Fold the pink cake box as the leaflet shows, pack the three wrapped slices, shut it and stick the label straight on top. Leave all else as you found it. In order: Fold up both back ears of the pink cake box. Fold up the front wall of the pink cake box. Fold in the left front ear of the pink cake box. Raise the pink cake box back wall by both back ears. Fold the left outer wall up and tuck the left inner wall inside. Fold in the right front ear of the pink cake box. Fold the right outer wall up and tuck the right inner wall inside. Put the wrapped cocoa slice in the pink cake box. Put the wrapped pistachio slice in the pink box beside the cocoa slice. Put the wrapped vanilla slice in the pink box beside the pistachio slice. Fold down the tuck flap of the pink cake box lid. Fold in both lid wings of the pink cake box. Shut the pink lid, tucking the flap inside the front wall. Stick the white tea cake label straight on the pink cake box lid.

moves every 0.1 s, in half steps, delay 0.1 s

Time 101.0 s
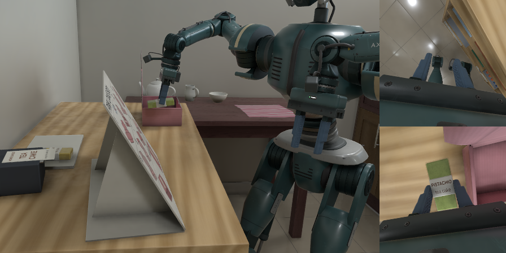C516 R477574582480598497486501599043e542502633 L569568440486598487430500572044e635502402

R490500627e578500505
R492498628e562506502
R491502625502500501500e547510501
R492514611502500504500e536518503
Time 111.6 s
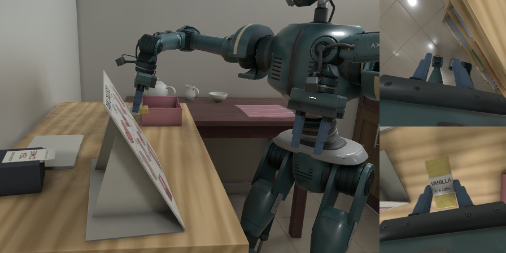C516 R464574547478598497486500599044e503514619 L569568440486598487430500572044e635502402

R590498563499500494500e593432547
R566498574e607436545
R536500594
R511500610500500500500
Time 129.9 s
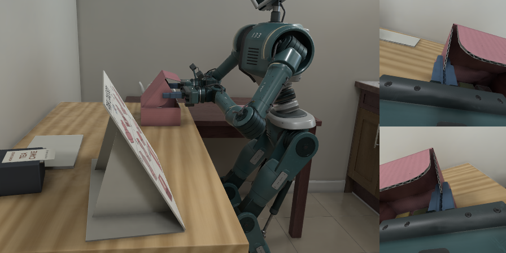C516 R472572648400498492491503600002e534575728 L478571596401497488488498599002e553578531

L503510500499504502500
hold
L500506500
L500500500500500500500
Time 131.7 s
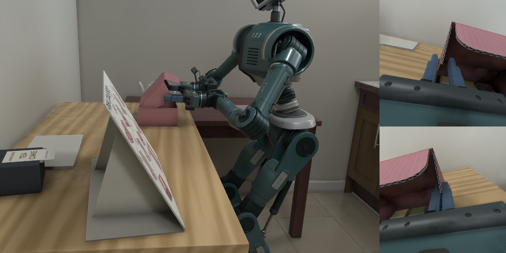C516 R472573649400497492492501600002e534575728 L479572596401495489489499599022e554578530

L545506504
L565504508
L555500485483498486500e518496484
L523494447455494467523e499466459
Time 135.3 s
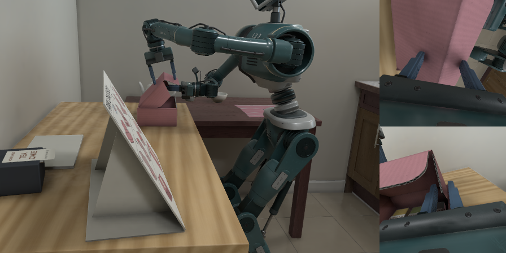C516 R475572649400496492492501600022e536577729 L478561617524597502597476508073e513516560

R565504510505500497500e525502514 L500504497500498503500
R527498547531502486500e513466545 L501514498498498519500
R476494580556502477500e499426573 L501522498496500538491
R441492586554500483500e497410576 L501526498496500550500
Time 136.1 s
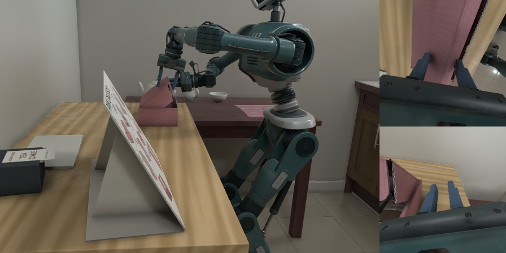C516 R472571668401511492489464593022e539559746 L479569617475597498596526508051e517514548

L500506500499500512500
hold
hold
L498514496498500519500
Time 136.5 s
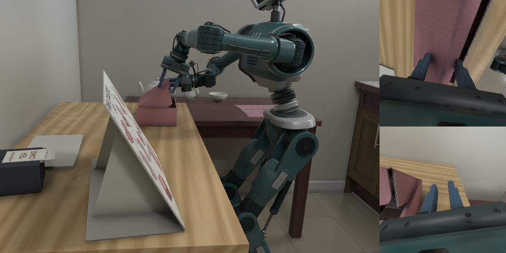C516 R472571667401511493489465593022e539559746 L479570617466594497593535508049e517514547

L498526493496500538494
L502530494496500538500
L504526498499500524500
L507522501501500493500
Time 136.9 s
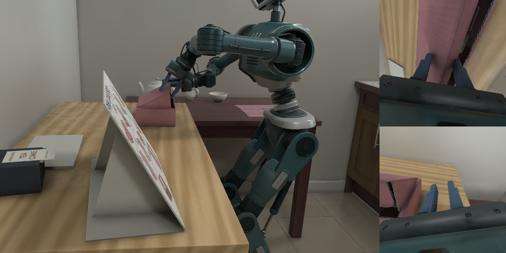C516 R472571667401511493489465593022e539559746 L479575616445583495583556507044e517516546

L514518501502500461500
L520516500505500435500
L524514501507500422510
L522514504507500422500
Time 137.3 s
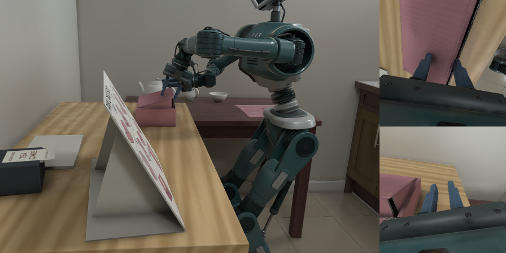C516 R472571667401511493489465593022e539559746 L483578616480598498598520509044e517519546

L519516505507502432516
L513516503507502445500
L509516502505500458500
L504512501501500476500
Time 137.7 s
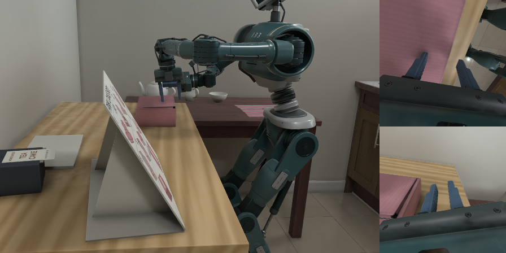C516 R472571667401511493489465593022e539559746 L486581616521598502597479508060e515525553

L502508501500500490500
hold
hold
R482492529523494506508 L500464500500492500470
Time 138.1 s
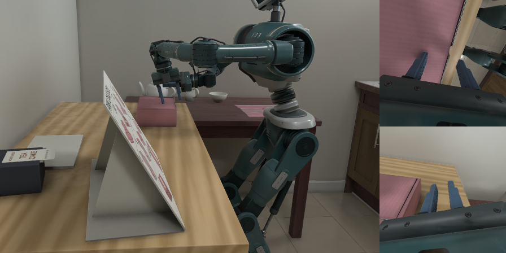C516 R472571667401511493489465593022e539559746 L486582616525597502597475508060e514526554

R464482556544488512500 L496432499499480502500e501456496
R456476570553486513500 L487436500495454506500
R457476568553484511500 L482468501493432509500
R457476568553484511500 L477486497491420511500
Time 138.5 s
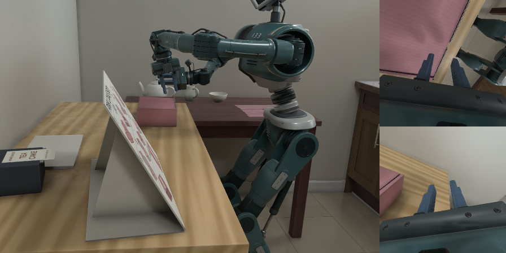C516 R463567680401506486485434574030e545544756 L483571616519598505590480538030e515519552

R460478568553486511500 L475488496491416511500
R460478568554486512500 L475488496491416511500e505476491
R458478566554486512500 L477490494491416511500e504472495
R458478566551486512500 L477488494491416511500
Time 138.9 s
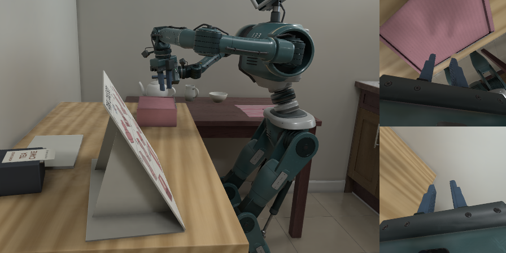C516 R455563693403505478486412545030e552535760 L479569615508599507559489580030e516516550

R458478566551484512500 L477488494491416511500
R458480566551484512500 L478488496491416511500
R462482562550486511500 L479490494491422511500
R476488540532492507500 L488494496495450506500e501480508
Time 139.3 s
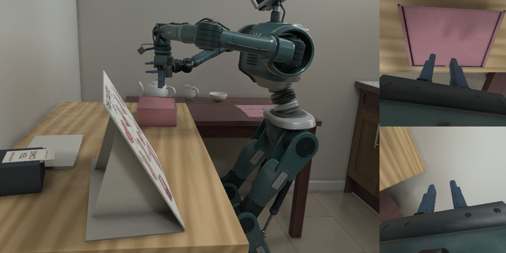C516 R446559707405506469492401507030e557528762 L474566614497600502502498600030e516512551

R492498514 Le501486506
hold
L500500500500500500500
hold
L500500500
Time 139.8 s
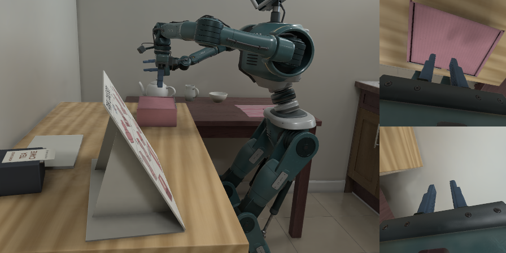C516 R444558710406507467494400498030e558527762 L473566614495600499487500599030e516509552

B501503503
B502508508
B503515514
B503521519
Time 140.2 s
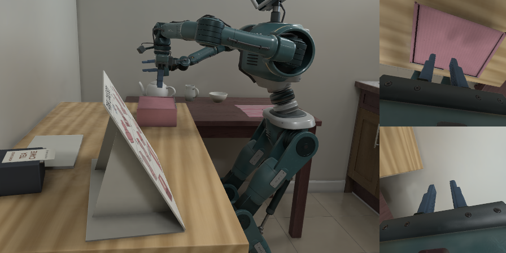C516 R442558704407506465494400498030e555527758 L473566608495600499485500599030e518509547

B504526524
B505529528
B506532531
B506535533
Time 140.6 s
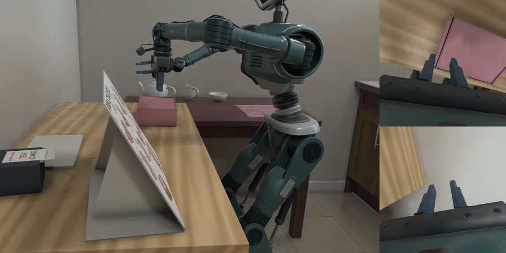C516 R437558679410507458494400497030e544527742 L475566586495600499477500597030e525509529

B506536534
B505536534
B505536533
B505534531
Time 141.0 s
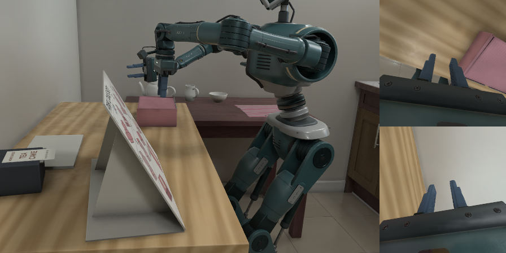C516 R433558647414507449494400497030e534527721 L481566559495600498468500595030e535509507

B505530529
B505526526
B504521521
B503516515
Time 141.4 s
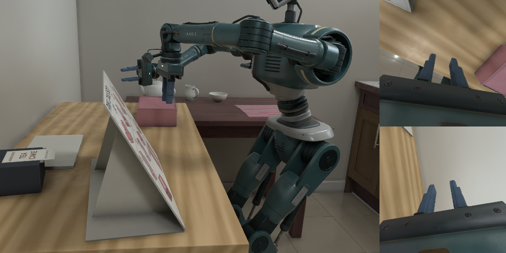C516 R432558625418507443495400496030e528527708 L486566540495600498461500592030e543509494

B502511510
hold
B502504504
B505508508
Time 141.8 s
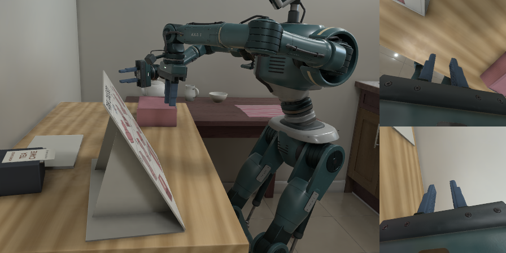C516 R432558617420507441495400496030e525527700 L488566533495600498459500591030e547509487

B508515516
B511521523
B514527528
B517531532
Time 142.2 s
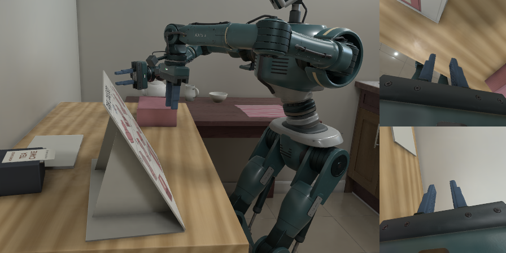C516 R430558601423506437495400496030e520527691 L490566520495600498454500589030e551509479

B519534535
B519536537
B519537538
B518535537
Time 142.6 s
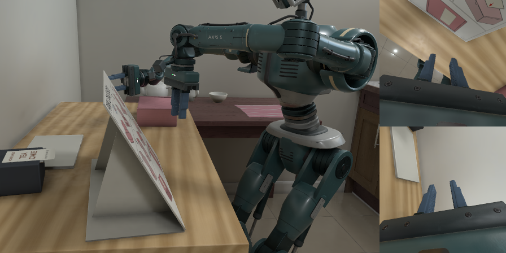C516 R429558561431507428495400495030e507527659 L498566488496600497444500583030e565509453

B517533534
B516530531
B514525526
B511519521
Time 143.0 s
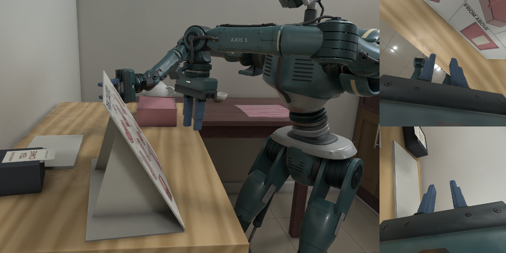C516 R431558534437507422496400495030e501527640 L507566467496600497437500578030e575509439

B507513514
B504507507
hold
hold
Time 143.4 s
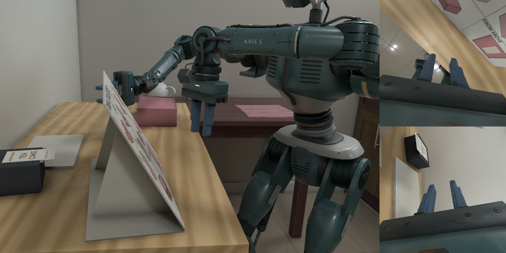C516 R433558522440507420496400495030e498527629 L510566458496600497434500575030e581509431

hold
hold
hold
hold
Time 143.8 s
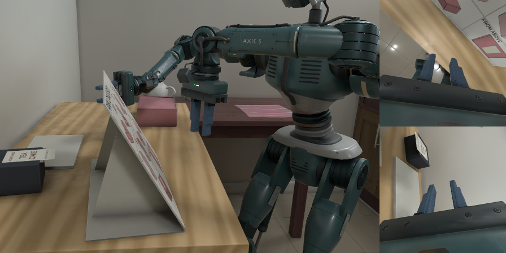C516 R433558523440507420496400495030e498527629 L510566458496600497434500575030e581509431

R498504493500498500500
R488524460500490500500
R477548426500480500500
R474560413501476498500
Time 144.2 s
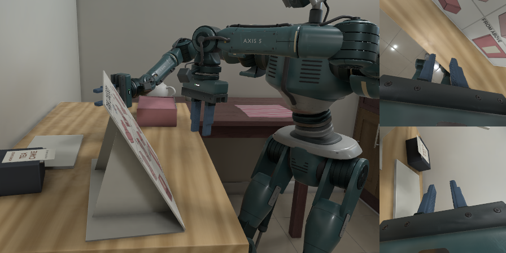C516 R430562514446506416497400495030e494534623 L510566458496600497434500575030e581509431

R474556419501478498500e458546427
R477548422500480500500e458524421
R480550408500480500500
R486556395501482498500
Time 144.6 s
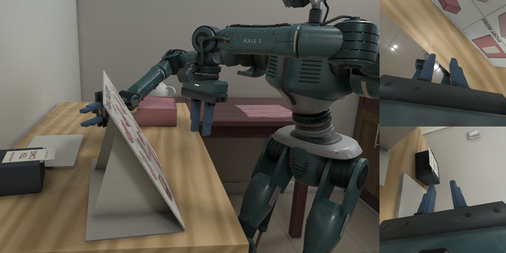C516 R426572499458507409497400494030e487540611 L510566458496600497434500575030e581509431

R495550387500490500500
R502538393
R505522435500500500500
R500508480
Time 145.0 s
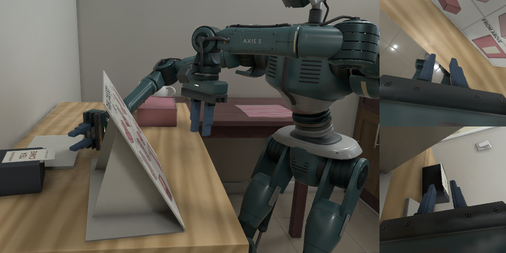C516 R426582476465506406498400494030e481548586 L510566458496600497434500575030e581509431

hold
hold
hold
hold
hold
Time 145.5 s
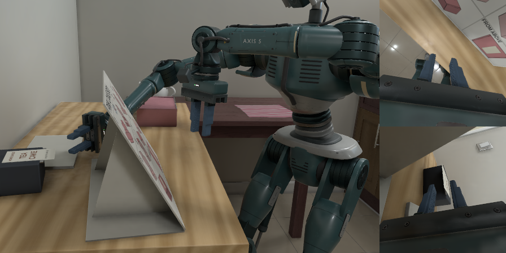C516 R425582476465507407498400494030e481548586 L510566458496600497434500575030e581509431

R499500502
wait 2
R498500496500500500496
R486500469
R477502439500500500496
R473502431
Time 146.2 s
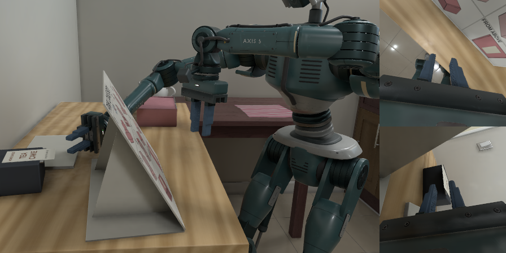C516 R423582472465506407498400494024e480548578 L510566459496600497434500575030e581509431

R477502442500500500495
R483498456
R489498469
R492500484
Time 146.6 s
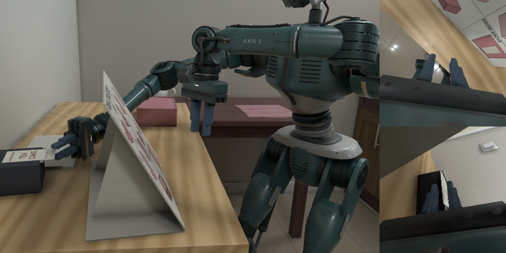C516 R419582461465506406498400494019e480548567 L510566458496600497434500575030e581509431

hold
hold
R500500500500500500481
hold
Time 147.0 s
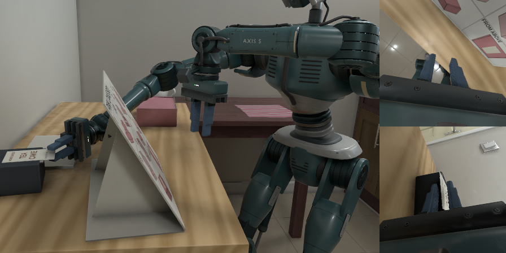C516 R418582459465506407498400494019e481548564 L510566458496600497434500575030e581509431

hold
hold
hold
hold
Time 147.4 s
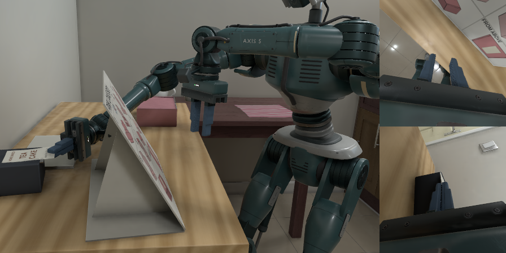C516 R418582459465506406498400495000e481548563 L510566458496600497434500575030e581509431

hold
hold
R503474502
R505448509
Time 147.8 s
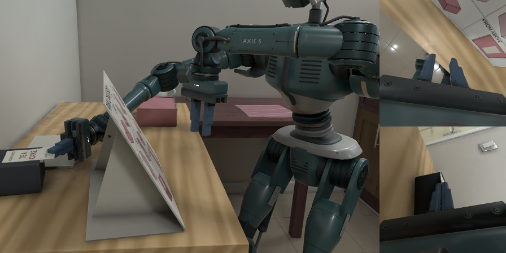C516 R418582459465505406497400496000e481548563 L510566458496600497434500575030e581509431

R502432537
R497438569503500500500
R492458598
R491478615
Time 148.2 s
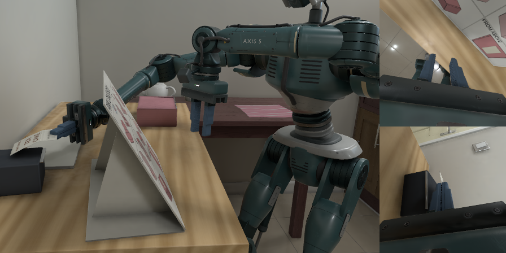C516 R419570466465507407498400494000e478541576 L510566458496600497434500575030e581509431

R492490621
R495488620
R508486613
R526478607
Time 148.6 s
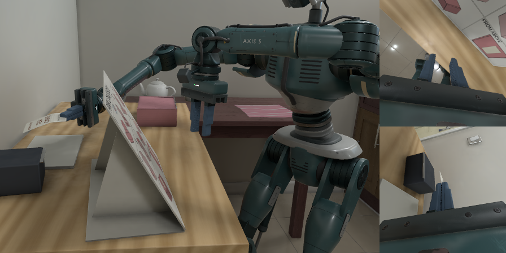C516 R417567491465507407498400493000e480534597 L510566458496600497434500575030e581509431

R552468596
R572462587
R582458580
R577460573
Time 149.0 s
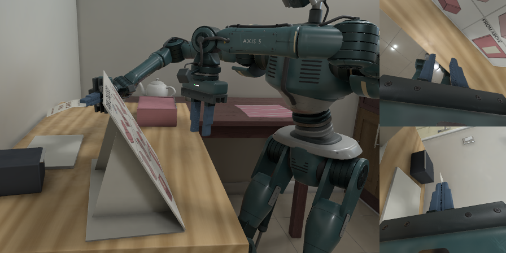C516 R426561513464507407497400493000e490528618 L510566458496600497434500575030e581509431

R550476547
hold
R501500498
hold
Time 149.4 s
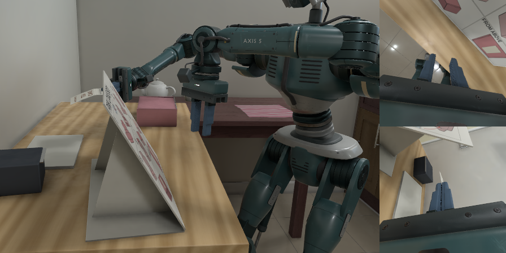C516 R437555523465507407497400493000e500525631 L510566458496600497434500575030e581509431

B500499499
B498496495
B494490488
R499500502 B490484479
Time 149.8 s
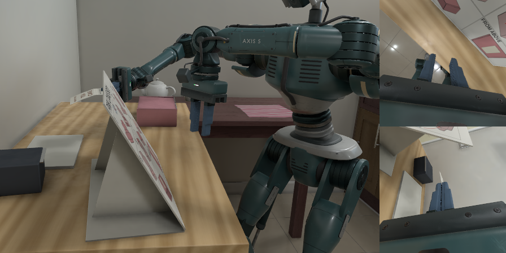C516 R437555524464507407497400493000e500525632 L510566459496600497435500576030e580509432

B486477471
B482472464
B480469460
B479467457
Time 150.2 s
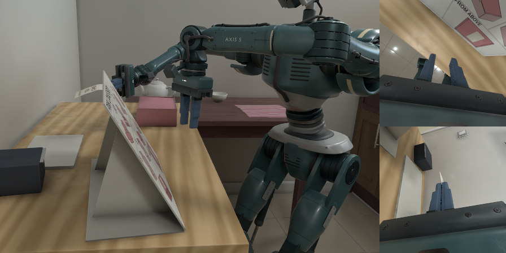C516 R434555552456507411497400494000e509525657 L500566481496600497442500582030e566509449

B479466456
B479467457
B481470460
B483474465
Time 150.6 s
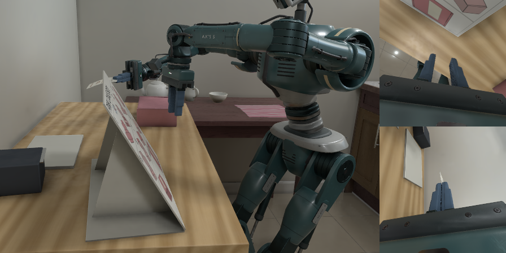C516 R435555590445507417496400494000e522525684 L491566511496600497453500588030e552509471

B487478472
B491484480
B495492489
B498497495
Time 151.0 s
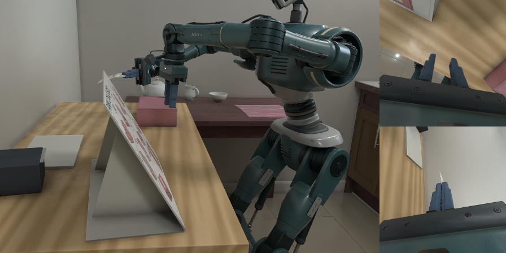C516 R437555612439507421496400495000e529525696 L488566528495600498459500591030e547509481

B499495494
B499488487
B498481478
B497475471
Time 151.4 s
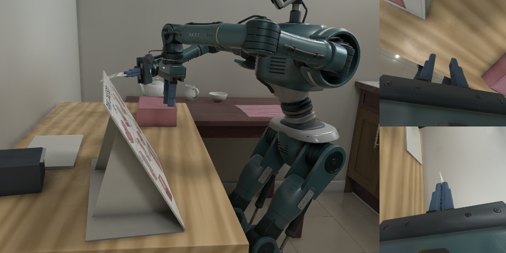C516 R438555620436507423495400494000e533525703 L486566535495600498462500593030e542509488

B496471466
B495467462
B494465460
B494464458
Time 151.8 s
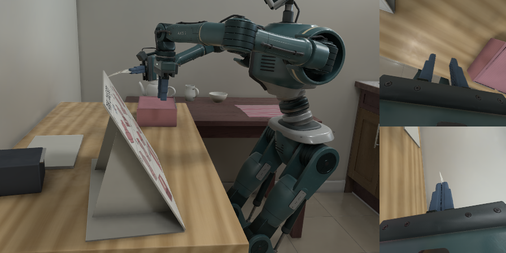C516 R439555649429507430495400495000e543525723 L478566560495600499472500596030e529509508

B495466460
B495468462
B496471466
B497475470
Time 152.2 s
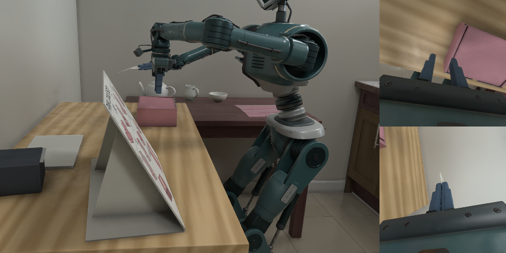C516 R445555682421507439494400496000e556525742 L473566588495600499484500599030e518509531

B497481477
B498487485
B499494493
hold
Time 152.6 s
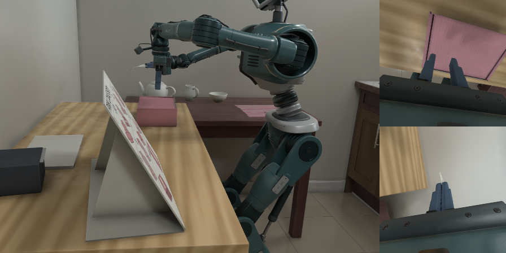C516 R450555699417507444494400496000e563525750 L472566604495600499490500599030e514509541

hold
hold
hold
R526508454500490500500 L493502502
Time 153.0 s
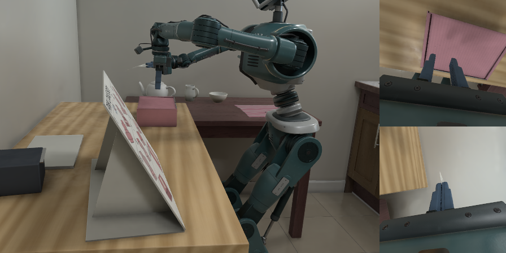C516 R450555698417507444494400496000e563525750 L472566603495600500490500599030e514509540

R552514404500482500500 L486506502500502500500
R564516385501478498500 L482506504
R565518384501478498500 L482506504
R564518385500478500500 L482506504500502500500
